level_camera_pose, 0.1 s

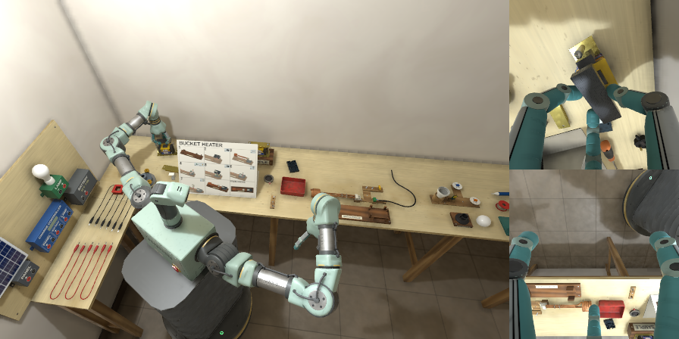R 215 1043 504, 0 100 0, -79 0 61, 142, tips 0 -82 147, 71 41 147, -71 41 147. L -563 1190 1211, 2 100 2, -8 -2 100, 33, tips 0 26 147, 20 -13 146, -20 -13 147. Base. Camera 1300, -2 77 64, 100 2 0
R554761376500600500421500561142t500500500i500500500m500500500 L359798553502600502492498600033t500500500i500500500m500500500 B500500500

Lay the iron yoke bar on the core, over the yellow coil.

L359798553502600502492498600018t500487495i495507497m506510497
